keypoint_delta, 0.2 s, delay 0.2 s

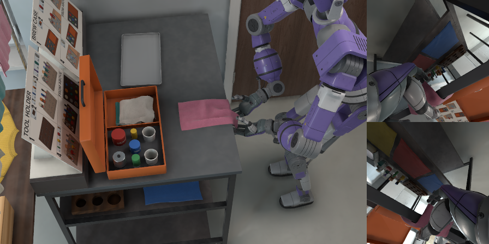R 174 1758 1348, -82 -42 -38, -35 90 -24, 78, tips 15 1 125, 21 93 126, 4 94 126, -12 95 122. L 185 1756 1255, -89 -42 17, 40 -90 -15, 79, tips 15 0 124, 21 -94 125, 4 -94 125, -13 -95 122. Base. Camera 2507, -1 81 58, 100 2 0

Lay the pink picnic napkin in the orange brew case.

R509472500491515495503503502t500504500i500496500m500495500r500496500 L509472501487519503504500498t500492500i500506500m500504500r500507500
